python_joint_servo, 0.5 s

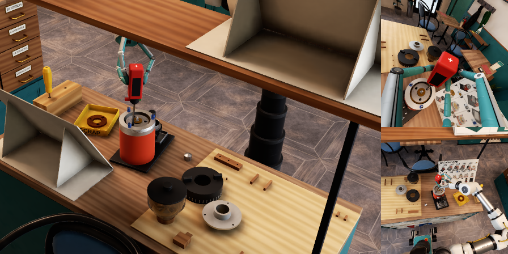R joints 87 87 -87 111 -63 36 -127, 570 -255 1157, 61 58 -54, 71 -71 4, 29, tips 0 -35 197, 5 13 194, -3 13 194. Torso joints 406. Base. Camera 1653 625 1991, -70 -42 -58, -55 83 6
arm.servo_j([1.516, 1.521, -1.523, 1.939, -1.098, 0.636, -2.214])
arm.gripper.move(0.029)
arm.move_thumb(0.000, -0.035, 0.197)
arm.move_index(0.005, 0.013, 0.194)
arm.move_middle(-0.003, 0.013, 0.194)
torso.move(0.406)
base.move(0.000, 0.000, 0.000)

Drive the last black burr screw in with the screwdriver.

arm.servo_j([1.512, 1.520, -1.521, 1.937, -1.099, 0.638, -2.214])
arm.gripper.move(0.034)
arm.move_thumb(0.000, 0.012, 0.181)
arm.move_index(-0.023, -0.015, 0.174)
arm.move_middle(0.025, -0.015, 0.174)
